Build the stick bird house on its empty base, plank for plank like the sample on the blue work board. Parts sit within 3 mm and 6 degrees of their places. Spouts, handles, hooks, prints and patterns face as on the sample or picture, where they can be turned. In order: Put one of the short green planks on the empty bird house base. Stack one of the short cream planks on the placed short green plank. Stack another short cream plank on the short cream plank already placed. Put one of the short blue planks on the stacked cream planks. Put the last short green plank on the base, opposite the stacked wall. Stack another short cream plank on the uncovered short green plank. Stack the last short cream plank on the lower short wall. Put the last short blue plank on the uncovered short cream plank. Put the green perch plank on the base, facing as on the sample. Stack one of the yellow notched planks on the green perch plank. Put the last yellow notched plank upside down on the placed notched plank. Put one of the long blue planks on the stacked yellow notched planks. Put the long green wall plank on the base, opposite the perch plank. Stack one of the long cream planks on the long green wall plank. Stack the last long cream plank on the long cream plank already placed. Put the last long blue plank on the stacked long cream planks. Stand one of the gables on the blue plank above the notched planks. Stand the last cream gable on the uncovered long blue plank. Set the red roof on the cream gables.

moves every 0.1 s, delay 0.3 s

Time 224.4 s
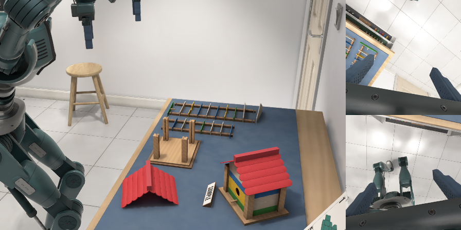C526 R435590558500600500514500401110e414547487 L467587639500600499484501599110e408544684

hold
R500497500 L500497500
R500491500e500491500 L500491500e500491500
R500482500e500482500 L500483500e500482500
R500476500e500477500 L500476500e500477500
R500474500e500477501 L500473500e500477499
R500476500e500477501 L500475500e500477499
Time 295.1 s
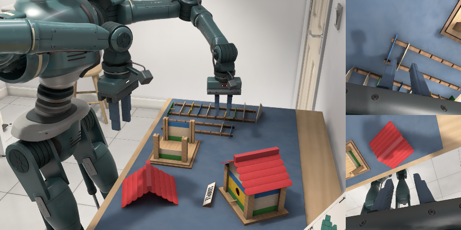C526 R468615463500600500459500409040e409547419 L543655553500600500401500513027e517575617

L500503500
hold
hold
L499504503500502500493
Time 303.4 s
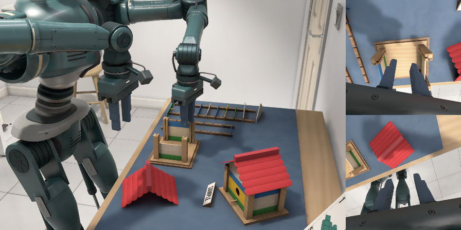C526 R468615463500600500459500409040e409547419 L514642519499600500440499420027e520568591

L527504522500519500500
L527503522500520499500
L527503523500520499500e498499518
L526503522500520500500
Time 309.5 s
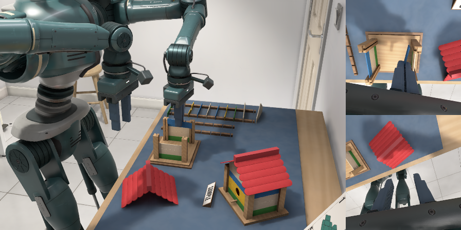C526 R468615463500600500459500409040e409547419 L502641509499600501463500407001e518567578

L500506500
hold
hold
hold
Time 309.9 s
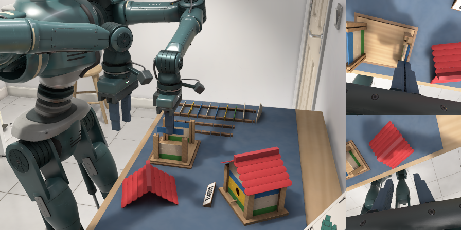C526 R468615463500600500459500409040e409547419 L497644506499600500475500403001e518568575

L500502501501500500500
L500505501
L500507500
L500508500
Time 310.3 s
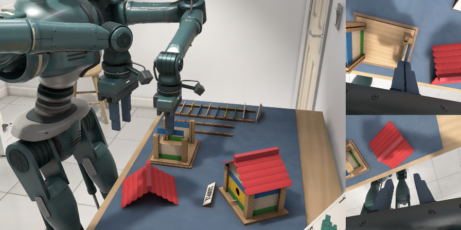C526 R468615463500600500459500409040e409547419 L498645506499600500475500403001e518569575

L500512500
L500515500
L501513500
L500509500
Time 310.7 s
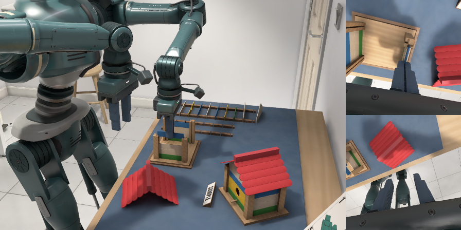C526 R468615463500600500459500409040e409547419 L497649506499600501475501403001e518571574

L500505500
hold
L500500500
hold
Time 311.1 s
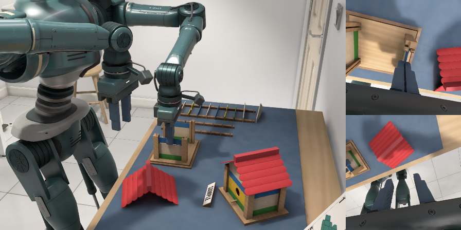C526 R468615463500600500459500409040e409547419 L498653506499600501475501403001e517573573

L500500500500500500515
hold
hold
hold
L500498500
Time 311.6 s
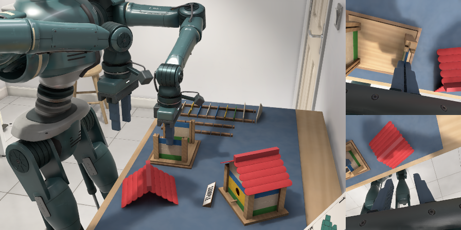C526 R468615463500600500459500409040e409547419 L498653506499600501475501403011e517573573

L500492500
L500484501500500500511
L500475506500498500500
L500471513500496500500
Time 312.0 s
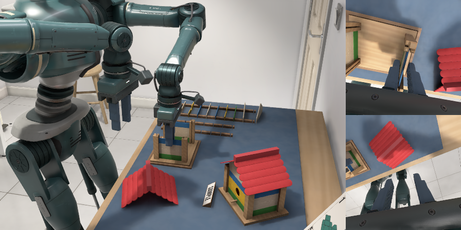C526 R468615463500600500459500409040e409547419 L498652506499600501475501403016e518572574

L500479524500490500500
L500492535500484500500
L500500542500482500500
L500502545500481500500e502495542
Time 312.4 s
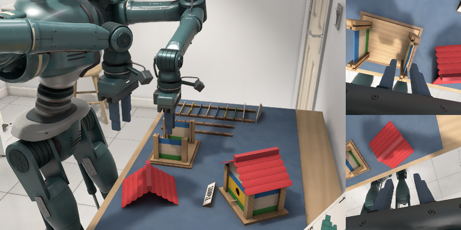C526 R468615463500600500459500409040e409547419 L498641512499600500483500402027e519566580

L499503545500481500500e499496541
L499503545501481500500e497497543
L500503545501481500500e494499544
L500503545500481500500
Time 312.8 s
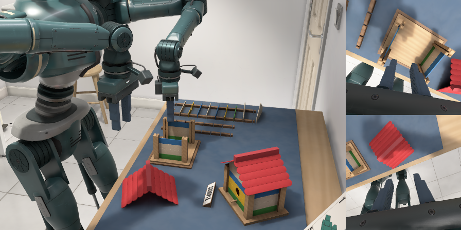C526 R468615463500600500459500409040e409546419 L498642530499600500510500401027e520564598

L500503545500481500500
L500503545500481500500
L500503545501481500500
L500503545501481500500
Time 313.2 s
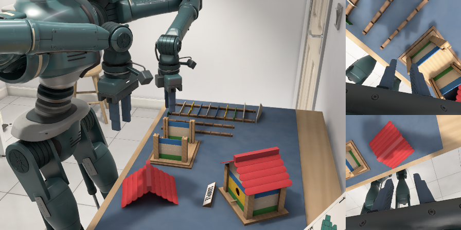C526 R468615463500600500459500409040e409547419 L498643549499600500538500408027e516565619

L500503546501481500500e469507550
L501503545500481500500e464505547
L504503544500481500500e459508546
L507503544500481500500
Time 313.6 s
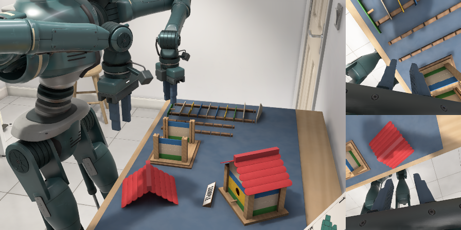C526 R468615463500600500459500409040e409547419 L498644569500600500563500422027e506568640

L507504545501482500500
L504505545501481500500
L499510539501481500500
L494517531500481500500
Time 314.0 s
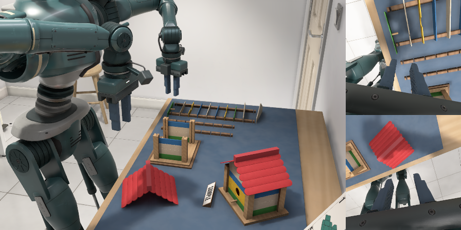C526 R468615463500600500459500409040e409547419 L500646588500600499582500442027e486573659

L493525519500482499500
L494531510501483499500
L497528504501488500500
L499520501500494500500
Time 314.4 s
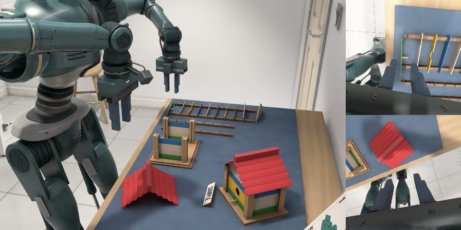C526 R468615463500600500459500409040e409547419 L499653601500600499595500467027e471577668

L500510499
hold
hold
hold
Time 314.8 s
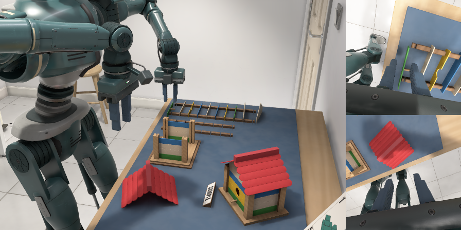C526 R468615463500600500459500409040e409547419 L498661602500600500598500479027e474577666

L500504497500500501493
L501509494500499501500
L501512495
L501513498
L501511500
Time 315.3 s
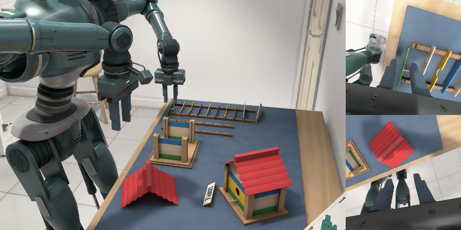C526 R468615463500600500459500409040e409547419 L498663601500600500598500479020e477576665

L500508500
L500504499
hold
L500500500
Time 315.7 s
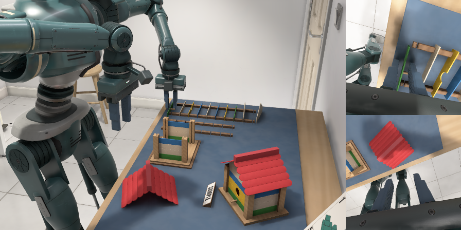C526 R468615463500600500459500409040e409547419 L498668600499600500598501479020e480577663

L500500501500500500480
hold
L500500500
hold
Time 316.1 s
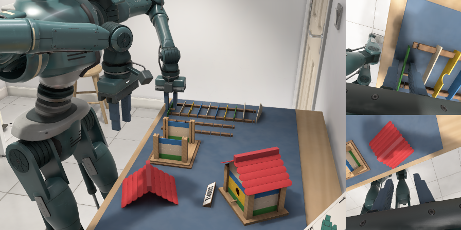C526 R468615463500600500459500409040e409547419 L498668600500600500598501479020e481577663

hold
hold
L500493500
L500486500500501500500
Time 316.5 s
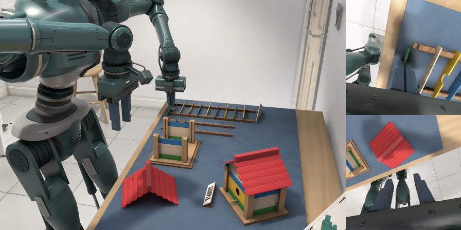C526 R468615463500600500459500409040e409547419 L498668600500600500598500479001e481577663

L500480500500504500500
L500476500500507500500
L500475500500512500500
L500477500500517500500
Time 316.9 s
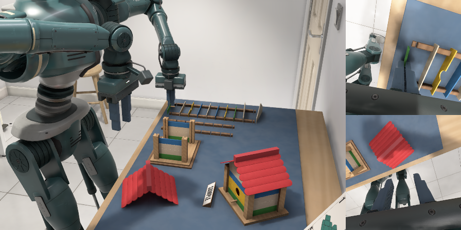C526 R468615463500600500459500409040e409547419 L498663600500600500597500477001e477576665

L502478500500520500500
L504478499500520500500
L505480498500519500500
L506482496500519500500
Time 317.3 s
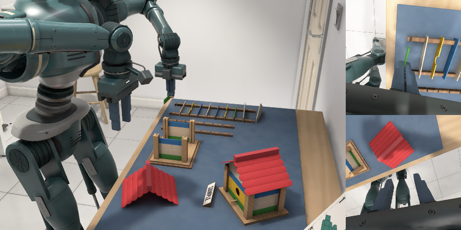C526 R468615463500600500459500409040e409547419 L499653600500600500589500455001e472576667

L506485493501520500500
L505487491501520500500
L503489488500520500500
L502491486500519500500
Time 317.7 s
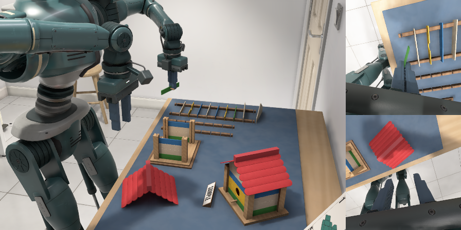C526 R468615463500600500459500409040e409547419 L501645598500600500573500431001e473576666

L502493483500519500500
L501495480500519500500
L499497478500520500500
L497499477500520500500
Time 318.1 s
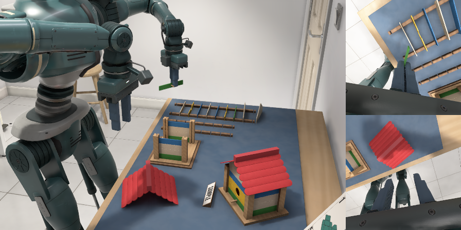C526 R468615463500600500459500409040e409547419 L502641592500600500550500413001e480574663

L496500476500519500500
L495500476499519500500
L494500476499520500500
L493500477500520500500
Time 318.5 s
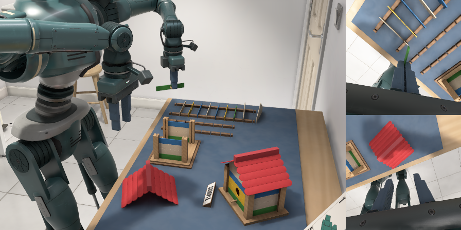C526 R468615463500600500459500409040e409546419 L501640583500600501523501403001e491572656

L492500477500520500500
L492500478500519500500e521493476
L492500479500519500500
L492500479500520500500
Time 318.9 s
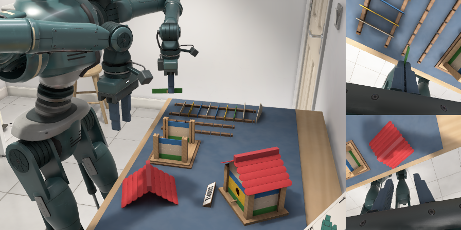C526 R468615463500600500459500409040e409546419 L498640573500600500493500400001e501571646

L493500479500520500500
L495500479500519500500
L497500478500519500500
L498500477500519500500
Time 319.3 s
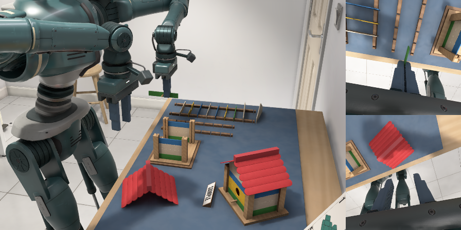C526 R468615463500600500459500409040e409546419 L495640564500600500464500407001e509569635

L498499477500520500500
L498500477499520500500
L498500477499520500500e509495474
L497500477500519500500e509495474
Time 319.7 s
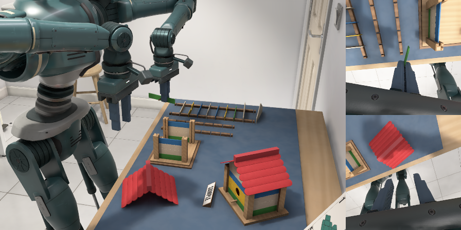C526 R468615463500600500459500409040e409546419 L493640554500600500439501421001e515569624

L497499477500519500500
L498500477500519500500
L498500477500520500500
L498500478500520500500
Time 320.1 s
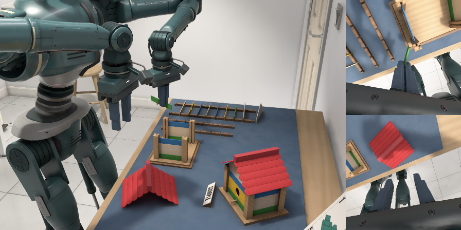C526 R468615463500600500459500409040e409546419 L492640544500600500419500442001e518568612

L498500478500519500500
L498500477500519500500
L497500477500520500500
L497500477500520500500
